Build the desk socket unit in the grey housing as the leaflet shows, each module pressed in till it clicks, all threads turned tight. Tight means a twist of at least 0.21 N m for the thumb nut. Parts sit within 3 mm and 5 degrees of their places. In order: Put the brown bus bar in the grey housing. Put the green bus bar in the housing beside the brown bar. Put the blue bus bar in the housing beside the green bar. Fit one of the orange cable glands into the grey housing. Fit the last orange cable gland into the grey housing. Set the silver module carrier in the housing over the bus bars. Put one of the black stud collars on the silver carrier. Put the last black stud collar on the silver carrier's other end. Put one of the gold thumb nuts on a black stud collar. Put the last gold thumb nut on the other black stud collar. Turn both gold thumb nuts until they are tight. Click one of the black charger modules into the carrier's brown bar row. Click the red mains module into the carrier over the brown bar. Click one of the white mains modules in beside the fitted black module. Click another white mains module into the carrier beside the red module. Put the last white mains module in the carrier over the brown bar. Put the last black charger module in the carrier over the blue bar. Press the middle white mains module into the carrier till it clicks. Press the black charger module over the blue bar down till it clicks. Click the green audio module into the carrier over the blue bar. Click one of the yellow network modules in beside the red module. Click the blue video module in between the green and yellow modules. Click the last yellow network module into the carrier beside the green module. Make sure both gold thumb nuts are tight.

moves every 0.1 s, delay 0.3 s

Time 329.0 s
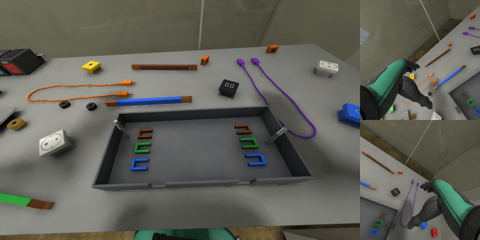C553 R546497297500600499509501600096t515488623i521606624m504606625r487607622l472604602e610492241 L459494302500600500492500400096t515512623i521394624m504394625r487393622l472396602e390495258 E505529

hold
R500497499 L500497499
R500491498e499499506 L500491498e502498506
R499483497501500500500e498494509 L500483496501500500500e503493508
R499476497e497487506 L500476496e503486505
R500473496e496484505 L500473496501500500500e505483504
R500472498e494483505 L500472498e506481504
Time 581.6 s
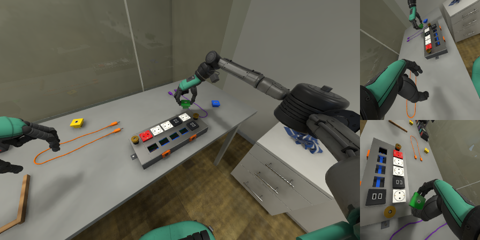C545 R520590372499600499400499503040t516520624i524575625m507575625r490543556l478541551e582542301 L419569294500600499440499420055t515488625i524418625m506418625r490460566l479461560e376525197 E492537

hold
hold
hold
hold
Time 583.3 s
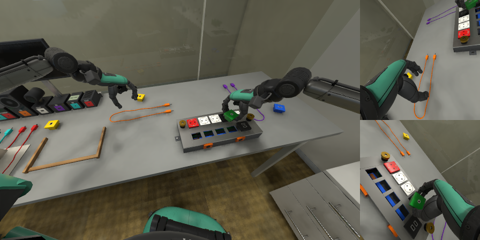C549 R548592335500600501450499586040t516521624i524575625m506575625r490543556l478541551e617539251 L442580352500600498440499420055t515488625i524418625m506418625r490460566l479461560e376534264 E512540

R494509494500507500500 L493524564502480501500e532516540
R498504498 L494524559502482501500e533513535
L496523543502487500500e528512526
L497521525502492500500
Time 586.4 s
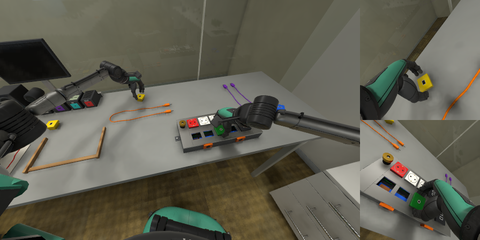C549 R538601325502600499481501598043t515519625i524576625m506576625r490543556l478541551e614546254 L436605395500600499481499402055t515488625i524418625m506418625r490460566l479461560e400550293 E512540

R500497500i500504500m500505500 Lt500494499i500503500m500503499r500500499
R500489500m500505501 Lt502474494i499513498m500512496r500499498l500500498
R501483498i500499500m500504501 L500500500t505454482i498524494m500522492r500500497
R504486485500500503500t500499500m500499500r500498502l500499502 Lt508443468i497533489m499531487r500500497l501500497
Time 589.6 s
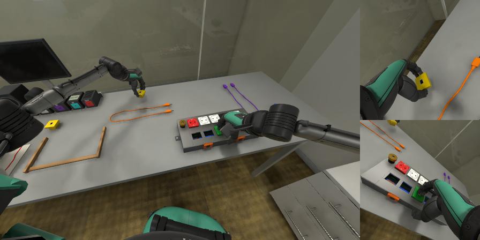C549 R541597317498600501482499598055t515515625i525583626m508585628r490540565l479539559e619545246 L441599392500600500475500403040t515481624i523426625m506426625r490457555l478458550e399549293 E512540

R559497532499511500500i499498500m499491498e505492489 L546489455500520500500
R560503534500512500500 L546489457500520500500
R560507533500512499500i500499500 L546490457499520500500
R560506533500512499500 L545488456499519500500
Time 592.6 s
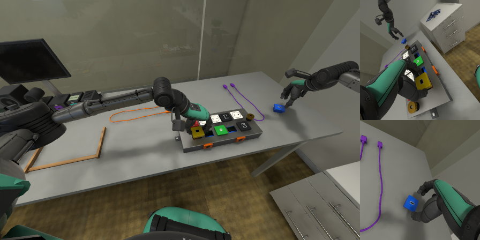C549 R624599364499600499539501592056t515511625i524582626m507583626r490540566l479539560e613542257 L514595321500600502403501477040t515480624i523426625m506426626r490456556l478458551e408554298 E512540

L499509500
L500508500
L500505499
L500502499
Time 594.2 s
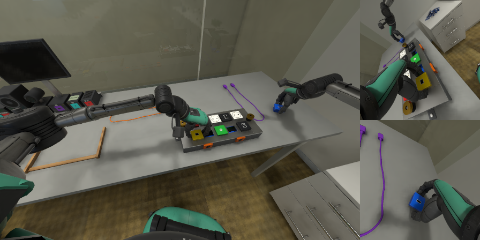C549 R624609365499600499540501592053t515512625i524580626m507580626r490540566l479539560e611546258 L514601322500600504402501478047t515484624i524422626m507422626r490456556l478458551e408557297 E512540

Rt507555472i497472490m499473487l501500497 L485486496496500500500t500499500m500501500r500501504l500501504
Rt508557467i497468488m499470486r500500497 L473494493493500501500r500502506l501502504
Rt508558466i497466487m498468485r500500497l501501497 L477504494494500501500m500501499r500501504l501502503
R499498500t507555470i497468489m497469487r500500497 L490510497497500500500r500501504l501501503
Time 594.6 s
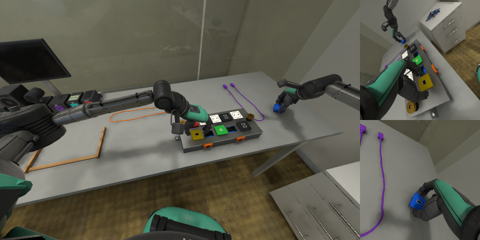C549 R624609365499600499540501592039t515520624i523574625m506574625r490540564l479539558e611546258 L513596321501600504402501478051t515486624i524421626m507420626r490458560l478460554e407555297 E512540

R500491500t506550475i497472491m496473489r500500497l500500498 L499517499
R501483500t506544481i497477494m495477492r500500497l500500498 L501519500r500500502l500500501
R501479500t507537486i497482495m494480493l500500498 L499520500m500498501l500500501
R500482502t506529491i498485496m498484495r500501497l500501498 L497522500m500496502e501503500
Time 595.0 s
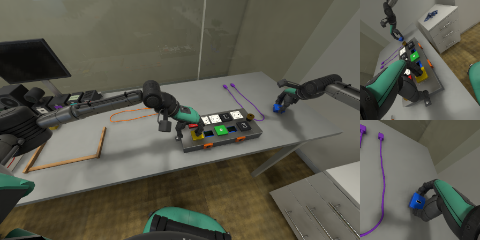C549 R624609365499600499540501592038t513520625i524572625m512573625r490540561l479540555e612546258 L506598319500600497402500478049t515485624i524421625m507422625r490459564l479461558e402554293 E512540

R500490503t504521495i499489498m499489497l500501498 L497521500i500496501m500495502
Rt502513498i500493499m499493499r500501497l500501498 L497521500i500495502m500494503
R501500502t500509498i500495499m500495499l500501498 Lm500493503
Rt500512498i500494499m500494499r499501499 L497521500i500494502m500492504
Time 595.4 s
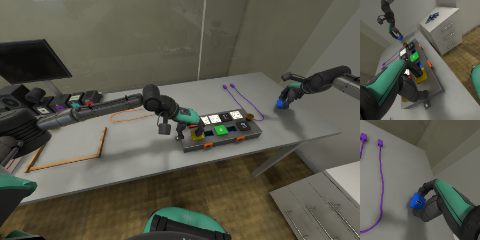C548 R624601365500600499540501592039t515520624i523574625m506573625r491540558l479540553e613544259 L507599320504600498403504478046t515485624i523424624m506425623r490459566l479461559e401555293 E512540

Rt501521495i500490498m500490497r499502500l500501500 Li501493502m500491504
Rt503536489i499482496m499483494r499501502l500500502 Li501492502m500491504
Rt506552476i497473491m499474489 Li501492502m500490504
Rt507556471i497470490m499471487r500501500l500500501 Li501491502m500489504
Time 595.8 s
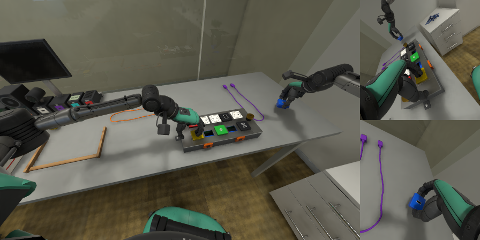C548 R624601365500600499540501592041t516518624i523574625m506573626r490541556l478541550e613544259 L507599320505600499403505478046t515485624i523424624m506425624r490459566l479461559e401554293 E512540

R501502504t506555472l500500499
R502503505t505550476i497473491m496474489 Li501490502m500488504
R502503505t507544482i495479494m493477492r500501499l500501499 Lm500488504
Rt510537487i495484495m494481493r500501498l500501499 Li501490502m500487504
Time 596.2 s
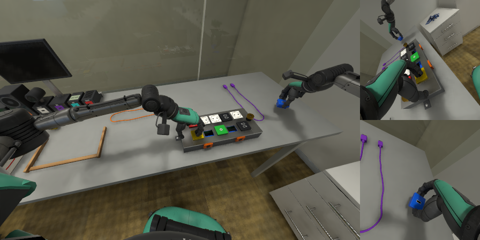C548 R624600365500600499540501592038t515520624i526572625m511573625r490543557l478541552e613544259 L507599320505600499403505478046t515485624i523424625m506424624r490459566l479461559e400554293 E512540

Rt510530492i497488497m498485495l500501498 Li501489501m500487504
Rt506521495i498491498m499490497r500501498 Lm500486504
R501501503t502512498i499494499m499494499 L499521501i501489501
R498492502t499509498i500495499m499496499r499500500l501500501e503492498 L500511501i501488501m500486504
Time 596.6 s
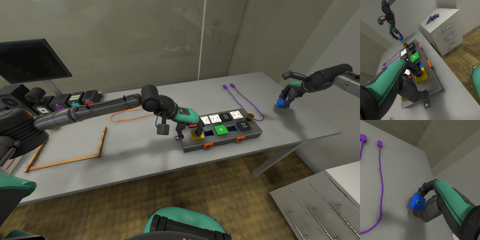C548 R624601366500600499540501592039t515519624i524573625m507573625r490544555l478542551e612544259 L507598320506600499403505478047t515485624i523423626m506423625r490459566l479461559e400554293 E512540

R493480499500499500500t499512498i500493499m500495499r500499501l501499502 L498498501499498507500m500485504
R477475492499496500500t499519496i500490498m500492497r500499502 L483486503500490506500i501490500m500486503
R460476484499493500500t500524495i499488498m500489497 L463478507501480504500t500503500i500501499m500484502
R446482477500491500500t501525495 L445480508501472502500i499505499m500502498
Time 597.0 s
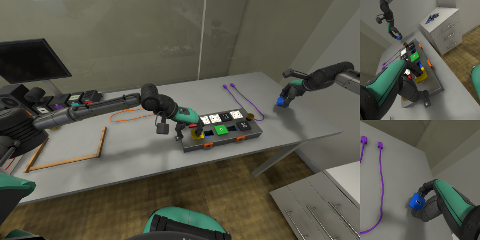C549 R623598365500600499539501592041t517518624i523574625m506573626r490544554l478543550e613543259 L506598319504600498403503478051t515485624i524417627m506422626r490459566l478461559e400554292 E512540

R441489474500490500500 L437488508501468501500i499506499m500509497l500500501
R439497474500490500500i499488497e506498489 L435495509500466501500m500510497
R440500475499490500500e504497492 L436497510499466501500m500506499
R440501475499490501500e502499496 L436498511499466501500
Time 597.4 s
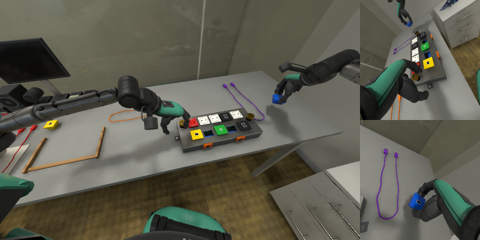C549 R606589358500600499530500595040t516519625i524574626m506573626r490543556l478542551e617539252 L489591322500600500413500450060t515488624i524416626m506410627r490459566l478461559e390547285 E512540

R440501475499490501500e500501500 L435498510500466500500m500501500
R439501475499490501500e498502504 L435497510500466500500
R439499475499490500500e496501508 L435497510500466501500
R440499475500490500500t500524494i499488498m499488496r500500499e494502511 L435497510500466501500
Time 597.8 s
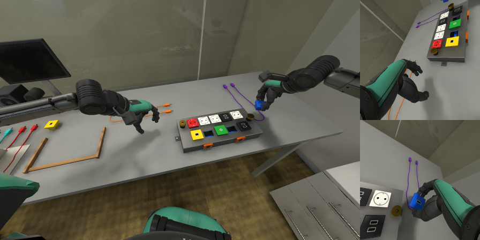C549 R582589348501600500517500599040t516519625i524573625m506573626r490543556l478542551e619538248 L463589326500600500447500415055t515488624i523418625m506418626r490459566l478461560e377536265 E512540

R440499476500490500500e491502515 L435498511500466501500
R441501475499490500500e489503518 L435497511499466501500
R440501475499490501500e486503521 L435497511499466501500
R443506476499491501500 L435498510500466501500
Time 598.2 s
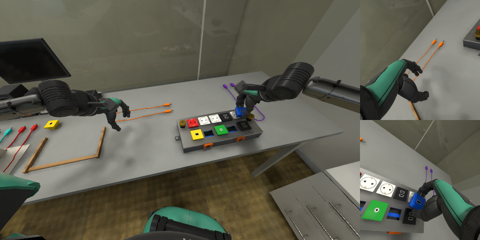C549 R557588337501600500503500600040t515519625i524573625m506573626r490543556l478542551e617539251 L436588330500600500493500400055t515488624i523418625m506418625r490459566l478461560e373525248 E512540

R447512478500491500500 L435497511500466501500
R462519484500493500500 L435497511500466501500e499503500
R479521491 L436497511500466501500e499506505
R493516497 L436497511500466501500e499508509
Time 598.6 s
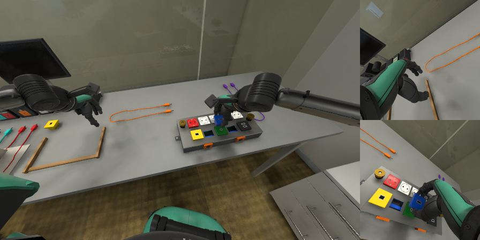C549 R533589327500600499489501599040t514519625i524573626m506573626r490543556l478542551e612540259 L409587334500600500540500408055t515488624i523418625m506418625r490459566l478461560e373521241 E512540

L436498510500466501500
L436497511500466501500
L435498511500466501500
L435501511500466500500
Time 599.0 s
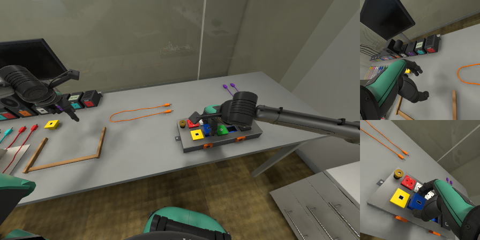C549 R525596324501600499485501599040t514519625i524573626m506573626r490543556l478542551e607545264 L382585338500600500578500438055t515488624i523418625m506418625r490459566l478461560e373523242 E512540

L436506511500467500500
R500500500 L441516511500469501500
L449526510500473501500
L467531506500482501500
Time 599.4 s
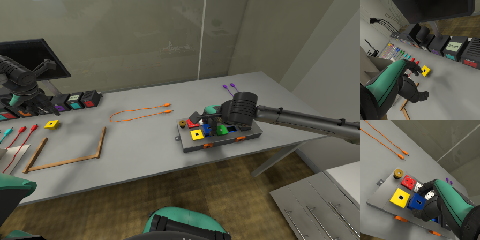C549 R525596324500600499485501599040t514519625i524573626m506573626r490543556l478542551e607545264 L355585342501600500598499482055t515488624i523418625m506418625r490459566l478461560e373527251 E512540

L485529503500491501500
L496519501
hold
hold
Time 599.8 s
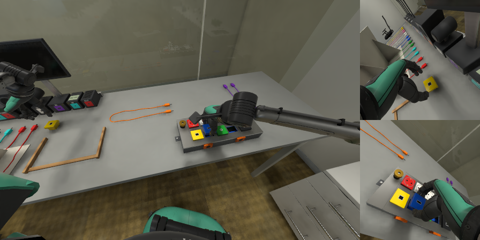C549 R525596324500600499485501599040t514519625i524573626m506573626r490543556l478542551e608545263 L337595345500600500599500515055t515488624i523418625m506418625r490459566l478461560e377535264 E512540

hold
hold
hold
R500499499
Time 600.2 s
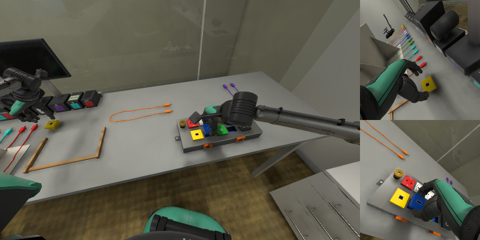C549 R525596324500600499485501599040t514519625i524573626m506573626r490543556l478542551e607545264 L337598345499600500599501516055t515488624i523418625m506418625r490459566l478461560e377537266 E512540

R499498498
R499498498
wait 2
R501501498500497500500
R503502497501494501500
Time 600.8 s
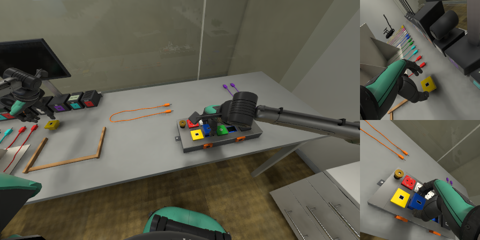C549 R525596323500600499485501599040t514519625i524573626m506573626r490543556l478542551e607545264 L337598345499600500599501515055t515488624i523418625m506418625r490459566l478461560e377537266 E512540

R503505497
R502508498500498500500
R500509499
R499508500
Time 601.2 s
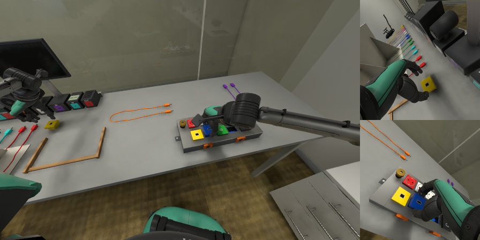C549 R526597323500600500480500598040t514519625i524573626m506573626r490543556l478542551e609545262 L337598345500600500599500515055t515488624i523418625m506418625r490459566l478461560e377537266 E512540

R499506500
R500502500
hold
hold
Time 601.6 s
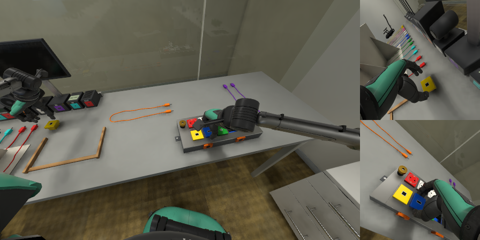C549 R526600322500600500479500598040t514519625i524573626m506573626r490543556l478542551e609546261 L337598345500600500599500515055t515488624i523418625m506418625r490459566l478461560e377537266 E512540

R500500500t501512498i499494499m500494499 L501510500
Rt501500500i500499500m500499500 L501519500
Rt500499500i500501500m500501500 L501521500
R500500500t500499500i500502500m500502500 L500517500
Rt500499500i500502500m500502500 L500512499
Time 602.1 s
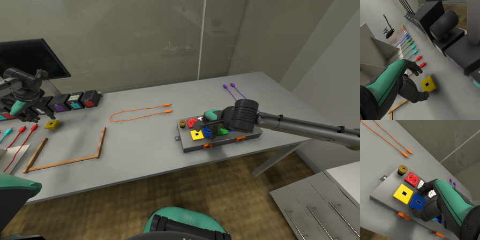C549 R526600322500600500479500598040t514519625i523573626m506573626r490543556l478542551e609547262 L337599345499600500599501516055t515488624i523418625m506418625r490459566l478461560e377537266 E512540

Rt500498500i500503500m500503500 L500508499t500498500i500503500m500503500
R500499500t500497500i500504500m500506500r500499504l501498502 L501504500t500492500i500508500m500509500
R500497500t500498500i500503500m500506499l501497503 L501503500t500494500i500503500m500503500
R500489500i500501500r500498507l500498505 L500501500t502474495i499512498m500512497r500500498l501499498
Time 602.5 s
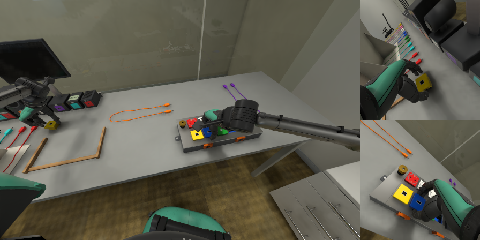C549 R526601322500600500479500598044t515516625i523576626m506575626r490543556l478542551e609547262 L337607345499600500599501516055t515488624i523418625m506418625r490459566l478461560e378539267 E512540

R501483498t500501500 Lt500501500i500504500m500504500r500501500l501500500
R504486484499500502500m500499500r500501503l501500503e510492490 Lt500493499i500505500m500505499
R507495472498500504500r500500502l501500502e515495481 Lt502468490i499517497m499516495r500500498l500500499
R506504477r500500502 Lt506445473i497527491m499526489r500500497l500500497
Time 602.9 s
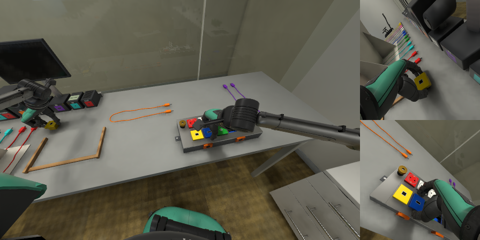C549 R526599322500600500479500598051t515514625i524579626m506580625r490541560l479539554e609546262 L337608345499600500599501515041t516480624i523424625m506424625r490459566l478461559e378540267 E512540

R502511490m500499500r500499502l500500502 L501498500t508441466i497531488m499529486r500500497l501500497
R500517498 L500491500t509441465i497534487m499532485r500500497l501499497
R500520500 L500483501t508445469i497532489m498531487r500500497
R501520498 L499479500t507449474i495527491m499527489r500500497l500500498
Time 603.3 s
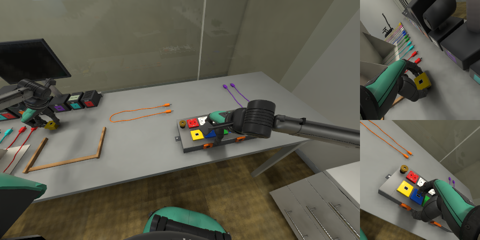C549 R528596315496600499479501598050t515515625i523579626m506580625r490541564l479539558e613545256 L337608346499600500599501515039t515479624i523426625m506426625r490460564l479461558e378540268 E512540

R501522498 L500481501t507454480i493521494m500523492r500500497l500500498
R501521498i501503501m501503502 L500489502t507461485i495518495m495520493l500500498
R501522498 Lt506469490i496514496m497516495r500499497l500499498
Ri501504502m501504503 L500500503t504477494i498511498m499512497l500499498
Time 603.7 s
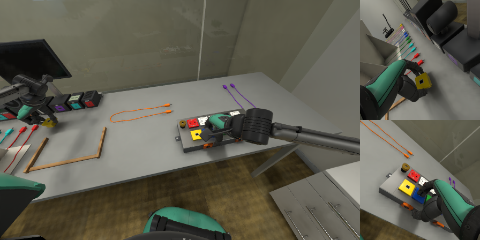C548 R527599316496600502479497598047t515515625i523577625m506577624r490541566l479539559e614547256 L337603346499600500599500515038t514480624i527428625m511426625r490460560l479460555e378538267 E512540

Ri501505502m501505504 Lt501486497i499508499m500508498r500499497l500499498
Ri501506502m501506504 Lt500491499i499506499m500505499l500499498
Ri501507502m501507504 Lt499488498i499507499m500506499r499499499
Lt500479495i499511498m500510497r499498501l500499500
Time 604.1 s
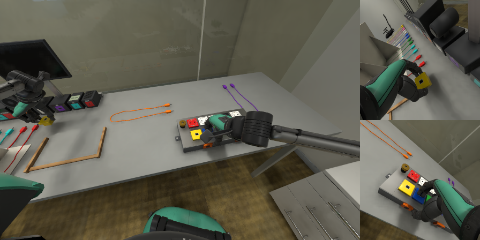C548 R527599316495600504479495598046t515515625i523576624m506576623r490541566l479539559e614547256 L337600346499600500599500515039t517480624i524425625m506426625r490459557l479460552e378538267 E512540

Ri502508502m501508504 Lt502465489i498517496m500516495l500500502
L501502503t505450478i497526492m499524490
Ri502509501m502509504 L501502505t506447474i497528491m499527489l501500500
Lt506449475
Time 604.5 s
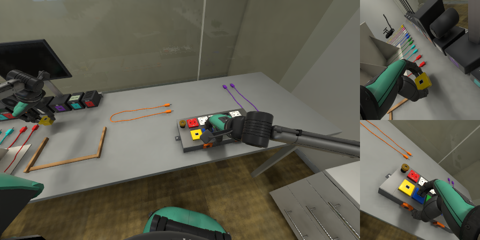C548 R527599316495600505479495598046t515515625i523576625m506576624r490541566l479539559e614547256 L337600346499600500599500515040t516481625i524426625m506426625r490458556l478459550e378538267 E512540

Ri502510501m502509504 Lt505452478i498526492m499525490r500499499l500500499
Rm501510504 Lt503458483i497523494m498522492
Lt502465488i497519495m499518494r500499499
R500520499i501511501m501511504 L503501503t501473492i498514497m500514496r500499498l500499499
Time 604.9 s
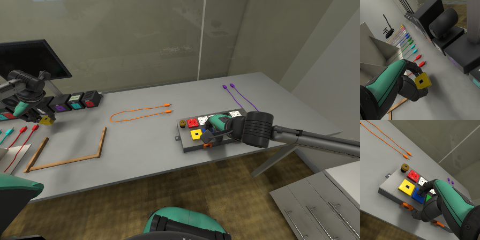C548 R527599316495600505480494598047t515515625i524576625m506577624r490541566l479539559e614547256 L337600347500600500599500515038t517479624i524426625m507426625r490457557l478458551e378538268 E512540

R500508499493500498500 L515500502499503500500t500482496i499510498m500510498
R501493501m501511504 L530499501499506500500t499488498i500507499m500506499
R507473511495497498500i501508500e500481505 L546497499499509500500t499490498i500506499
R515454521497495498500t500504500i499504499m500498500e503472502 L558494496499512499500t500484497i499508499m500508498r500501501l501501501
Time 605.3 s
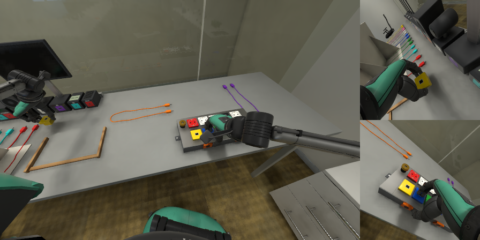C548 R527599316495600504480495598048t515515625i524577626m506577625r490541566l479539559e614547256 L338600347499600500599500515039t516480625i523426625m507426625r490456556l478458551e378538268 E512540

R522446529499493499500t500506500i499496499m499486498 L566493493499514499500t502477495i499511498m499511497
R525448533499492500500i499491499m499485497 L568493493499514499500t502476494i499512498m499512496
R527451538499492500500t500504500i500489500 L569494494499514500500t502476494
R527452539500492500500t500503500i500488500m500496499 L569494496500514500500
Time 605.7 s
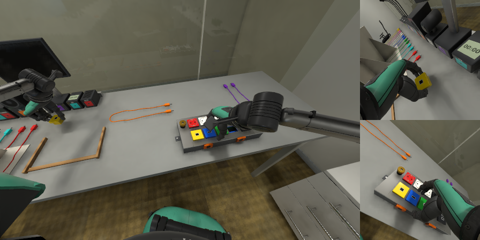C549 R530589318498600500476500597057t515516625i525589626m507586628r490541566l479539559e614541255 L355598345499600499600501503040t515481625i524426625m507426626r490456555l478458550e376534261 E512540

R527453539500492500500t500502499i500499500m500497499 L569494496499514499500
R527453538500491500500t501509498i499498500m500495499r500500499l500500499 L569494495499514499500
R528453538500491500500t500501500i500496500m500500499r500500501l500500501e488483515 L569493495499514499500
R528453538501491500500t500504499i500495499m500498499r499500500l501500500e485481517 L569494495499514499500e510511524
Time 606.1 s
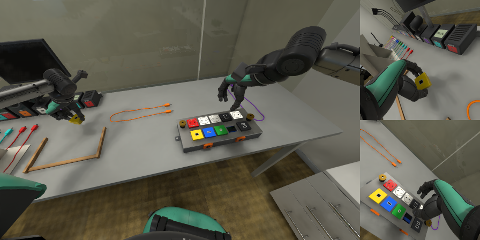C549 R541569333499600498466501594038t515522625i524577626m506572625r490541566l479539559e615533256 L382596343498600499599501484040t515481624i524426626m506426625r490457556l478459551e375534261 E512540

R528454537501492500500t500496501i500496500m500502501r500500501l500500501 L568494495499514500500e514514528
R526457535501493499500m500502501 L568493495500515500500e518516531
R521464529501494499500 L568494494500514500500e522518533
R515475521500496500500 L568494495500514499500
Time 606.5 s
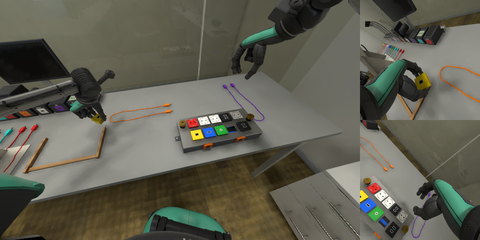C549 R552549349498600498454501589030t515526624i524572625m506569624r490540566l479539559e610526262 L410593341499600498594500465040t516481624i524426626m506426625r490457556l478459551e378538268 E512540

R508487511500498500500 L568494495499514499500e532511538
R504496503 L568494494499514500500e535497540
L568493494500514500500e539487540
R501500500 L568493495500514500500e543485538
